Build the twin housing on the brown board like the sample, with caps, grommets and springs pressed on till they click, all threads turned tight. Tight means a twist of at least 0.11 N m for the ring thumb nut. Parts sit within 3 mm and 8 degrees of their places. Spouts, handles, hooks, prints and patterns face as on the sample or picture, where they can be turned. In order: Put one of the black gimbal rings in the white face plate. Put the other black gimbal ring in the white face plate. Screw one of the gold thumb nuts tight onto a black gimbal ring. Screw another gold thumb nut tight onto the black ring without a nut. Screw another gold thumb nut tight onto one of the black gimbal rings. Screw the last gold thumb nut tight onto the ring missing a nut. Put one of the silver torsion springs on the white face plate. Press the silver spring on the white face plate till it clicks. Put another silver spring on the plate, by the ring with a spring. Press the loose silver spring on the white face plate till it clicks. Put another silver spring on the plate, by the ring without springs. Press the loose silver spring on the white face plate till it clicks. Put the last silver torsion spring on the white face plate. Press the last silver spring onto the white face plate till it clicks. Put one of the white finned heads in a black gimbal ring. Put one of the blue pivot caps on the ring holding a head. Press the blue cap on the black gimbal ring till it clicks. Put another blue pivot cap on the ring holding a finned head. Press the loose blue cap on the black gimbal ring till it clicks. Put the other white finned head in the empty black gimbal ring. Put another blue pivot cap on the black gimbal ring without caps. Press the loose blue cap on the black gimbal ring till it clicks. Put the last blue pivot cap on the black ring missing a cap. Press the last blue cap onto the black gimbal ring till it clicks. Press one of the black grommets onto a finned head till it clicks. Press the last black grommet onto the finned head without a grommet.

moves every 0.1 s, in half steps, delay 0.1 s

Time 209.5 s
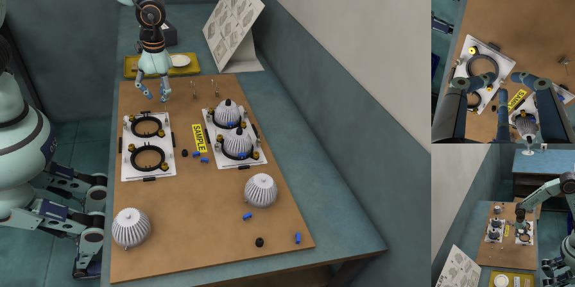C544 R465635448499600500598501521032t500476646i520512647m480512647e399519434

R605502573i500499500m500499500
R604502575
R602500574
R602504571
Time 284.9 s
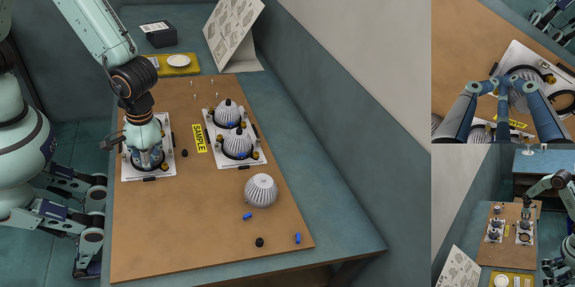C544 R461648384500600500480500598000t500492647i507502646m494503646e407524411

Rm505498498
R499524497
R498510499m504498499
R498498499
R500488500
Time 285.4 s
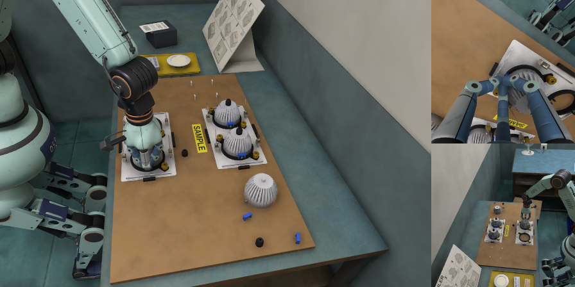C544 R461648384500600500480500598000t500492647i507503646m494503646e406524411

R500480500
R500478500
R501484498
R501490498
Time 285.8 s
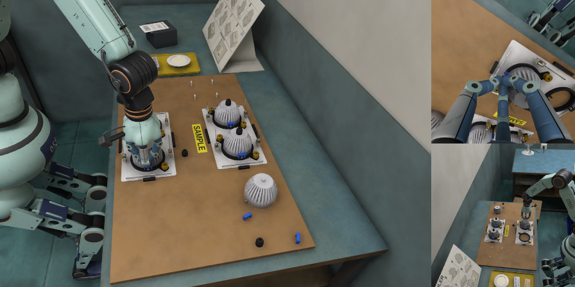C544 R461645384500600500480500598000t500492647i507503647m494503647e404522412

hold
hold
hold
R500488500t500501498i497498498m503499498
